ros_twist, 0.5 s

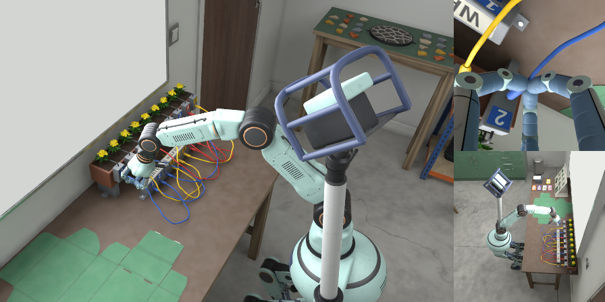R 633 147 118, 31 3 -95, -10 100 0, 0, tips 0 -10 132, 2 3 133, -7 5 132. Base. Camera -53 1008 1228, 28 -70 -65, -90 -43 8

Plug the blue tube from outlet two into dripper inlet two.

twist: {linear: {x: 0.020, y: 0.005, z: -0.010}, angular: {x: -0.01, y: -0.03, z: 0.01}}
gripper: {position: 0.031}
thumb: {thumb_x: 0.000, thumb_y: 0.000, thumb_z: 0.000}
index: {index_x: 0.000, index_y: 0.000, index_z: 0.000}
middle: {middle_x: 0.000, middle_y: 0.000, middle_z: 0.000}
cmd_vel: {linear: {x: 0.000, y: 0.000}, angular: {z: 0.000}}
